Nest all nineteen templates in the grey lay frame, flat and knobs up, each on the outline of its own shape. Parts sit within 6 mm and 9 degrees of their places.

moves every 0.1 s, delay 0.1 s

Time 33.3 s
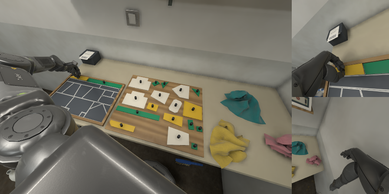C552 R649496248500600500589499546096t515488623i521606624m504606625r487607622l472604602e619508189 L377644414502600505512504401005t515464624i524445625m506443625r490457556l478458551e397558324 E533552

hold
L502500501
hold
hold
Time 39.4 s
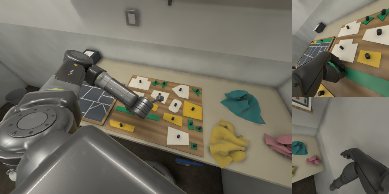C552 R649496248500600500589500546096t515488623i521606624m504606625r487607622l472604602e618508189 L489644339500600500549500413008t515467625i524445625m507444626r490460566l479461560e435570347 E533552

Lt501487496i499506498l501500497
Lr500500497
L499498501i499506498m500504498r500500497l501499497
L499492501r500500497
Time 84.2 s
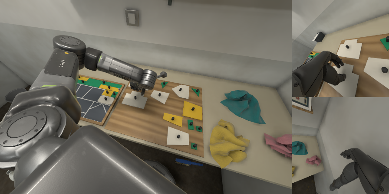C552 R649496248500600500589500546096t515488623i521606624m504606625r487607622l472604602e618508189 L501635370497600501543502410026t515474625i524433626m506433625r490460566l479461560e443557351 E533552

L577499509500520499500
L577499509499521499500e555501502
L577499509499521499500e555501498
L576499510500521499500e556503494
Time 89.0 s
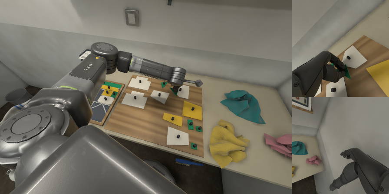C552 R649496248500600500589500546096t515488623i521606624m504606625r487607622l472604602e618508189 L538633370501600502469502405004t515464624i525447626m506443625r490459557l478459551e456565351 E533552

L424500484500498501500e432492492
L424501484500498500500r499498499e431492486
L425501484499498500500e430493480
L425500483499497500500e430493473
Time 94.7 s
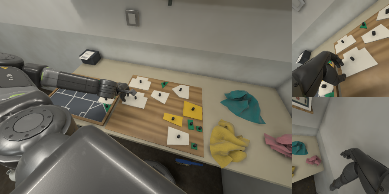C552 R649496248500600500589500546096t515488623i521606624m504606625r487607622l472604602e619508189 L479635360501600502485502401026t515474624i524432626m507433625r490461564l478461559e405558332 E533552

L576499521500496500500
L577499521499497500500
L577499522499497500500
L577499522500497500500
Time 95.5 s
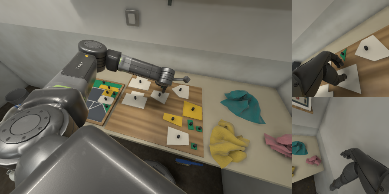C552 R649496248500600500589500546096t515488623i521606624m504606625r487607622l472604602e618508189 L536635376499600500495500400026t515474624i524432626m507433625r490460566l478461560e462564351 E533552

L564504519500497499500
L549508514
L528509509501499500500
L511507505
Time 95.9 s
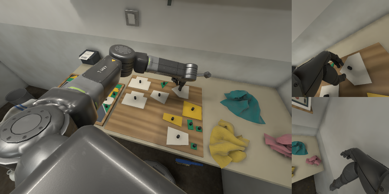C552 R649496248500600500589500546096t515488623i521606624m504606625r487607622l472604602e617508189 L559637383500600499499499400026t515474624i524432626m507433625r490460566l478461560e484567347 E533552

hold
hold
hold
hold
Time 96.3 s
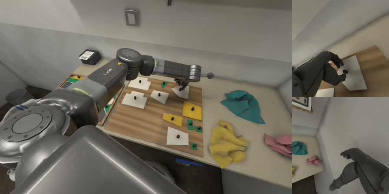C552 R649496248500600500589500546096t515488623i521606624m504606625r487607622l472604602e618508189 L561638384500600500499500400026t515474624i524432626m507433625r490460566l478461560e485568346 E533552

hold
hold
hold
L497499499
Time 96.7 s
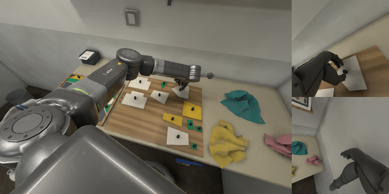C552 R649496248500600500589500546096t515488623i521606624m504606625r487607622l472604602e618508189 L561639384500600500499500400026t515474624i524432626m507433625r490460566l478461560e485568346 E533552

hold
L497498499
hold
hold
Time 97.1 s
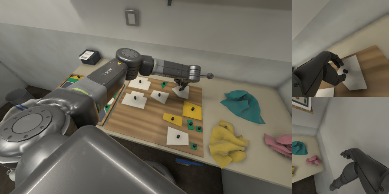C552 R649496248500600500589500546096t515488623i521606624m504606625r487607622l472604602e618508189 L560639383500600500499500400026t515474624i524432626m507433625r490460566l478461560e484568347 E533552

hold
L499507499t500497500i500504500m500503500
L500515499t500496500i500506500m500505500
L500518499t500496500i500506500
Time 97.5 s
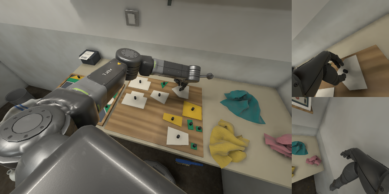C552 R649496248500600500589500546096t515488623i521606624m504606625r487607622l472604602e618508189 L560641383500600500499500400021t515472624i524436626m507435625r490460566l478461560e485570346 E533552

L500512500t500496500i500506500m500505500
L499506499t500496500i500506500m500505500
L499502499i500506500m500505500
Lt500496500i500506499m500505500
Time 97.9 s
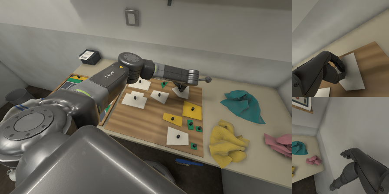C552 R649496248500600500589500546096t515488623i521606624m504606625r487607622l472604602e618508189 L561645383500600500499500400009t515467624i524443626m507442625r490460566l478461560e485572345 E533552

Lt500496500i500507499m500505500
Lt499500500i500502500m500501500
Lt500494498i499503499m500502499r500500499l501500499
Lt501489496i498504498m499504497r500500497l501500497
Lt502485495i498506497m499506497
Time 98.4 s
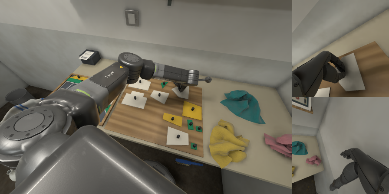C552 R649496248500600500589500546096t515488623i521606624m504606625r487607622l472604602e618508189 L561645383500600500499500400007t515467624i524446626m507443625r490460566l479461559e486572345 E533552

Lr500500497
L498497500i498508497m500507497r500500497l500500498
L498491500l501500498e500493502
L497484500r500500497l501499498e496488504
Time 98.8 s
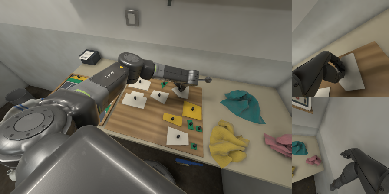C552 R649496248500600500589500546096t515488623i521606624m504606625r487607622l472604602e618508189 L561645383500600500499500400005t515465624i524446625m506444625r490460562l479461556e485571345 E533552

L488474497500503499500r500500497l500499498
L475470492499508500500
L456474488499514500500i498507498r500499497l500500498
L440486482499520500500
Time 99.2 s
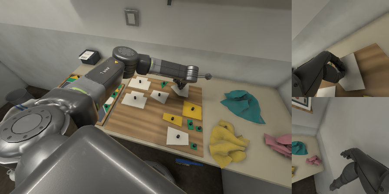C552 R649496248500600500589500546096t515488623i521606624m504606625r487607622l472604602e617508189 L555635381500600500493500400005t515465624i524446625m506444625r490460559l479460554e473564350 E533552

L428496479499523499500l500499498e414486507
L425498477498525499500
L426499477498525499500t501486496r499499499
L427500477498525500500
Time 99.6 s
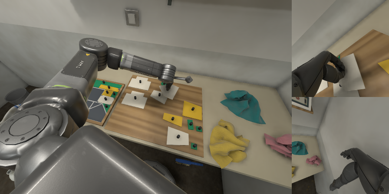C552 R649496248500600500589500546096t515488623i521606624m504606625r487607622l472604602e618508189 L530633374501600499464499407005t515465624i523446626m506444625r490459557l478459552e441560350 E533552

L427500477499525500500
L427499477499525499500r500498499
L427499477498525499500
L427499478498525499500
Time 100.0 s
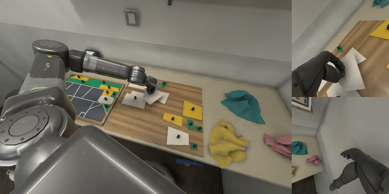C552 R649496248500600500589500546096t515488623i521606624m504606625r487607622l472604602e618508189 L503633365501600498436499423005t515465624i523446626m506444625r490457556l478459551e410557336 E533552

L433499480499523499500
L438500481499521499500
L444500483499519499500
L445500484499519499500
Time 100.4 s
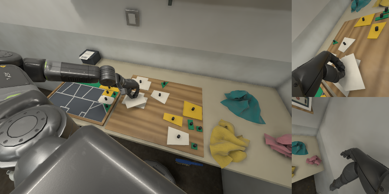C552 R649496248500600501589500546096t515488623i521606624m504606625r487607622l472604602e619508189 L479633357501600496417499445005t515465624i523446626m506444625r490457556l478459551e390554316 E533552

L445500485499519499500e474498453
L442500483499520499500e477501452
Re500501501 L438500482499521499500e481505451
L434499480499523498500e486507453
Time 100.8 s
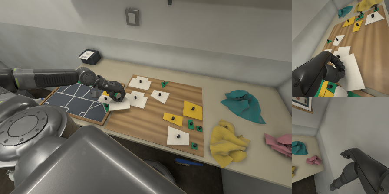C552 R649495248500600500589500546096t515488623i521606624m504606625r487607622l472604602e618508189 L458633351501600495406499467005t515465624i523446626m506444625r490457556l478459551e381553297 E533552

L433500479498524498500e489508459
L441506482498521498500
L454515487499516499500
L472519493499510500500
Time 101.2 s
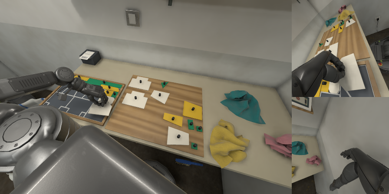C552 R649496248500600501589499546096t515488623i521606624m504606625r487607622l472604602e619508190 L434635343503600494400502494005t515465624i523446626m506444625r490457556l478459551e379557285 E533552

L488517497499505501500
L497510500
L500504501
hold
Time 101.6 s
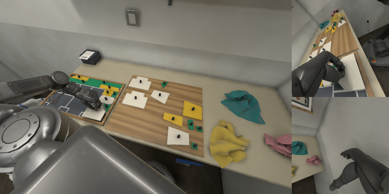C552 R649496248500600500589500546096t515488623i521606624m504606625r487607622l472604602e619508189 L429640342502600494400502501005t515465624i523446626m506444625r490457556l478459551e379557286 E533552

hold
L501499500
hold
L501499501500502500500
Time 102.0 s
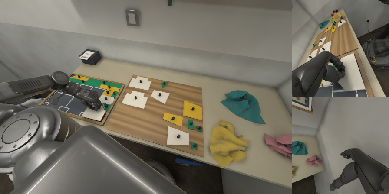C552 R649496248500600501589499546096t515488623i521606624m504606625r487607622l472604602e619508189 L429640342502600494400502501005t515465624i523446626m506444625r490457556l478459551e379557286 E533552

L501500501501503499500
hold
hold
L500499500
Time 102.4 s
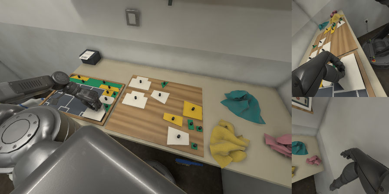C552 R649496248500600500589499546096t515488623i521606624m504606625r487607622l472604602e619508189 L429641342503600494400503503005t515465624i523446626m506444625r490457556l478459551e379558287 E533552

hold
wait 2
L502499501
L503499502
hold
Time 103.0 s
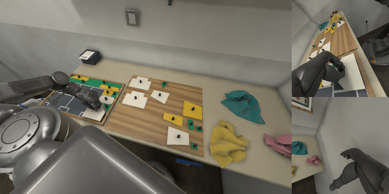C552 R649496248500600501589499546096t515488623i521606624m504606625r487607622l472604602e619508189 L429641342503600494400503503005t515465624i523446626m506444625r490457556l478459551e379558287 E533552

hold
hold
L501502500t500487495
L501504500
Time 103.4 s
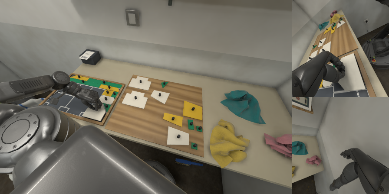C552 R649496248500600500589499546096t515488623i521606624m504606625r487607622l472604602e619508189 L429641342503600494400503503005t515465624i523446626m506444625r490457556l478459551e379558287 E533552

L501506500
L501507501
L501506500
L502504500
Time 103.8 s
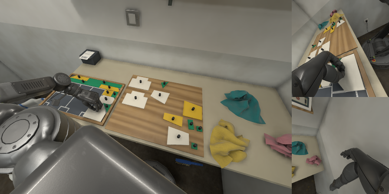C552 R649496248500600501589499546096t515488623i521606624m504606625r487607622l472604602e619508189 L430644342503600494400503503005t515465624i523446626m506444625r490457556l478459551e379558288 E533552

hold
L502500500
L502500500
hold
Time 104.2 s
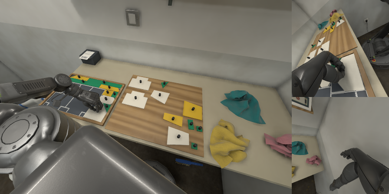C552 R649496248500600500589499546096t515488623i521606624m504606625r487607622l472604602e619508189 L430644342503600495400503503005t515465624i523446626m506444625r490457556l478459551e379558288 E533552

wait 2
Lt501490497i499505498m500505498
Lt500497499i500502499m500502499
L501501500t500501500i500499500m500499500
Lt500501500i500498500
Lt500501500i499498500m500498500
L501499501t500502500i500497500m500497500
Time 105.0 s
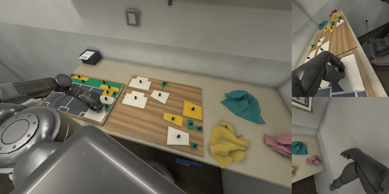C552 R649496248500600500589499546096t515488623i521606624m504606625r487607622l472604602e619508189 L430644342503600494400503503008t514467624i524445626m506442625r490457556l478459551e379558289 E533552

L501493501t500506500i500493500m500493500r500501501l500501501
L505486501t500510500i500488500m500491500r500501502l500501504
L518478501t501506500i500490500r500502506l500501503
L535474501t501501500r500501504l501501506
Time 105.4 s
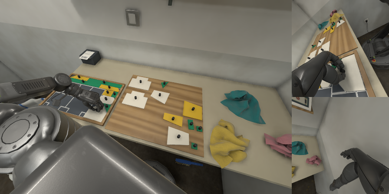C552 R649496248500600500589499546096t515488623i521606624m504606625r487607622l472604602e619508189 L431641342503600494400503503024t514474624i523436626m507435625r490458557l478460553e379557288 E533552

L554479502i500499500r500503504
L566488502500499501500r500501505l501501504
L573496502501499501500l500500502
L575499502r500499503l500500501
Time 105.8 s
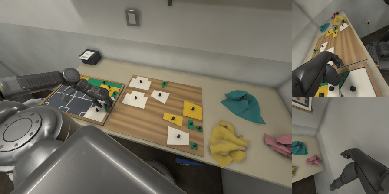C552 R649496248500600501589499546096t515488623i521606624m504606625r487607622l472604602e619508190 L451635343502600494400502503026t515474624i523433626m507432625r490460564l479461559e382555299 E533552

L574499502
L574499502
L574499501501500500500
L574499501502499500500e548498559
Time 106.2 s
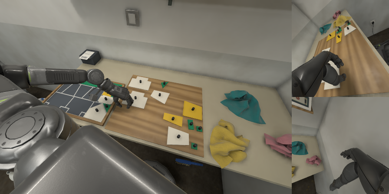C552 R649496248500600500589499546096t515488623i521606624m504606625r487607622l472604602e619508189 L482635343501600495400501503026t515474624i523433626m507432625r490460566l479461559e394555321 E533552

L574499502
L574499503
L574500502
L574499502502499500500
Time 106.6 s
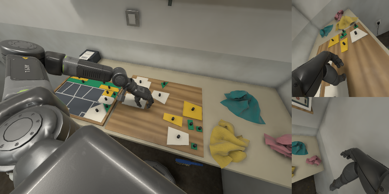C552 R649496248500600500589499546096t515488623i521606624m504606625r487607622l472604602e619509189 L507635343501600496400501502026t515474624i523433626m507432625r490460566l479461559e416554340 E533552

L573499502e571501532
L573499502e572502525
L573500503e571504518
L573499503502499500500e572504512
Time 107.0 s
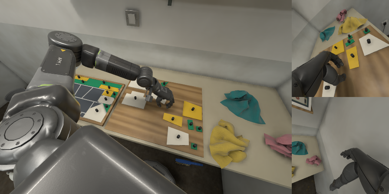C552 R649496248500600500589500546096t515488623i521606624m504606625r487607622l472604602e619509189 L534635344500600498400500502026t515474624i523433626m507432625r490460566l479461559e443555351 E533552

L573500503
L571500503
L562503503
L548507503
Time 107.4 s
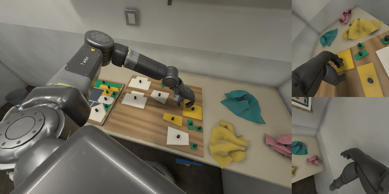C552 R649496248500600500589500546096t515488623i521606624m504606625r487607622l472604602e618508189 L562635344500600499400500501026t515474624i523433626m507432625r490460566l479461559e468558352 E533552

L529508503
L512506503
L501503503
L498501501501500500500
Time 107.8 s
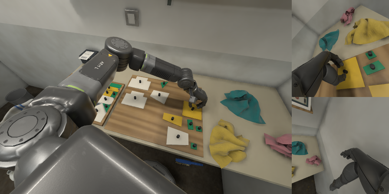C552 R649496248500600500589500546096t515488623i521606624m504606625r487607622l472604602e618508189 L572638345500600499400500501026t515474624i523433626m507432625r490460566l479461559e475561350 E533552

hold
hold
hold
hold
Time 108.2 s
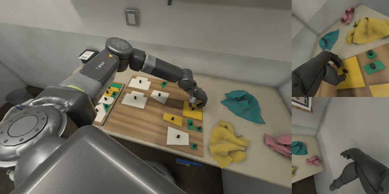C552 R649496248500600500589500546096t515488623i521606624m504606625r487607622l472604602e618508189 L572638345500600500400500501026t515474624i523433626m507432625r490460566l479461559e476561350 E533552

hold
L496498500
hold
hold
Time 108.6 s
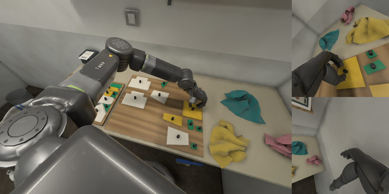C552 R649496248500600500589500546096t515488623i521606624m504606625r487607622l472604602e618508189 L572638345500600500400500501026t515474624i523433626m507432625r490460566l479461559e475560350 E533552

hold
L499508500t500499500i500503500m500501500e503501499
L499515500t500496500i500506500m500505500
L499518500
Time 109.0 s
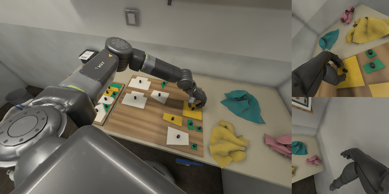C552 R649496248500600500589500546096t515488623i521606624m504606625r487607622l472604602e618508189 L572641345500600500400500501023t515473624i523436626m507434625r490460566l479461559e476561350 E533552

L499512500t500496500i500506499m500505500
L499506500t500497500i500506499m500505500
Lt500497500i500505500m500505500
L498500500t500497500i500504500m500505500
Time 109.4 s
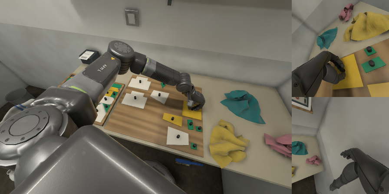C552 R649496248500600500589500546096t515488623i521606624m504606625r487607622l472604602e618508189 L572644345500600500400500501011t515468624i524443625m507441625r490460566l479461559e477563350 E533552

Lt500496500i500504500m500505500
Li500501500m500505500
Lt500499500m500501500
Lt500494498i499503498m499502498
Lt501489497i499506498m499504497r500500497l501500497
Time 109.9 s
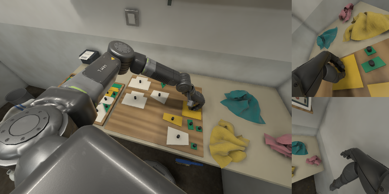C552 R649496248500600500589500546096t515488623i521606624m504606625r487607622l472604602e618508189 L572644345500600500400500501008t515467624i524444625m506444626r490460566l479461559e477563350 E533552

Lt501490497i499505498
L499497500r500500497
L499492500i499505498r500500497l501500498
L497485500500499500500l500500498
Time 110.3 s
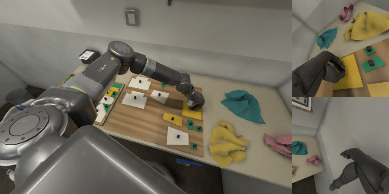C552 R649496248500600500589500546096t515488623i521606624m504606625r487607622l472604602e618508189 L572644345500600500400500501006t515465624i524445625m506444625r490460562l479461556e477563350 E533552

L489474502500497499500r500500497l500500498
L476468504500493499500t500491497r500500497l500500498
L456474508500488500500
L440486511500483500500t501490497i498506498m500505498r500499498l500499498
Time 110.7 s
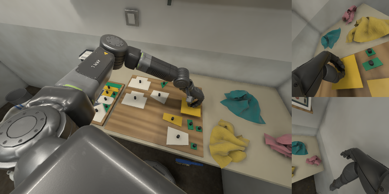C552 R649496248500600500589500546096t515488623i521606624m504606625r487607622l472604602e618508189 L561634347500600500401500490006t515465624i524445625m506444625r491460559l479461553e466557352 E533552

L430496513500481500500t501489497i498507498m500506498e434495501
L428499514500480500500t501487496r499499498l500499498
L429499513500480500500r499499499l500499499
L429499514500479500500i499507497m500506497l500499499
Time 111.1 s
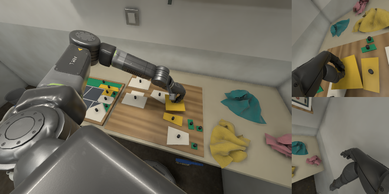C552 R649495248500600500589500546096t515488623i521606624m504606625r487607622l472604602e618508189 L538632352501600500405501468005t515465624i523445625m506444625r490459557l478459552e441556350 E533552

L428499513500480500500r500498499
L428500514500480500500e436500472
L428499514500480500500e440495468
L429499514500480500500
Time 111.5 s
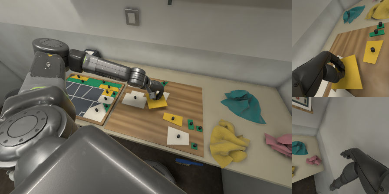C552 R649496248500600500589499546096t515488623i521606624m504606625r487607622l472604602e618508189 L511633357502600501418502443005t515465624i524445625m506444625r490457556l478459551e416557340 E533552

L429501514500480500500
L429500514500480500500
L429499514500479500500
L429499514499479500500
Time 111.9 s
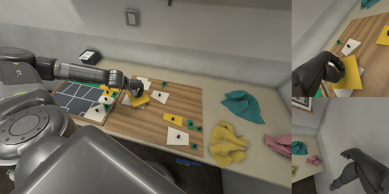C552 R649496248500600500589500546096t515488623i521606624m504606625r487607622l472604602e619509189 L481634363502600502438502421005t515465624i524445625m506444625r490457556l478459551e397556324 E533552

L429500514499480500500
L428500515500480500500
L430500514500480500500e475495456
L429499515500479500500e480497458
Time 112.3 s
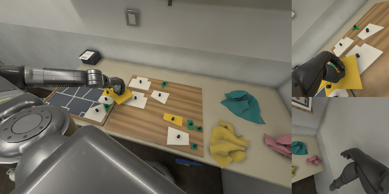C552 R649496248500600501589500546096t515488623i521606624m504606625r487607622l472604602e619508189 L457634368502600502458502409005t515465624i524445625m506444625r490457556l478459551e385552307 E533552

L430499515500479500500e484497462
L430499515500480500500e488495467
L431501514500480500500e492495474
L433503513499481500500e494496479
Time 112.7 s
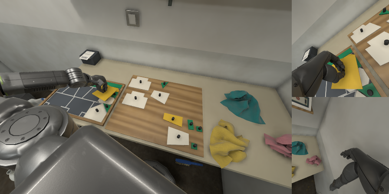C552 R649496248500600501589499546096t515488623i521606624m504606625r487607622l472604602e619508189 L427634373502600502487502401005t515465624i524445625m506444625r490457556l478459551e380551294 E533552

L446509511500485500500
L462516509500489500500
L482518505500494500500t502487496
L494514503
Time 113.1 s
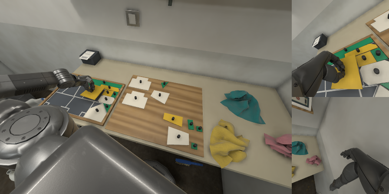C552 R649496248500600501589499546096t515488623i521606624m504606625r487607622l472604602e619509189 L414639376503600502500502400005t515465624i524445625m506444625r490457556l478459551e380551292 E533552

hold
L501502500
hold
hold
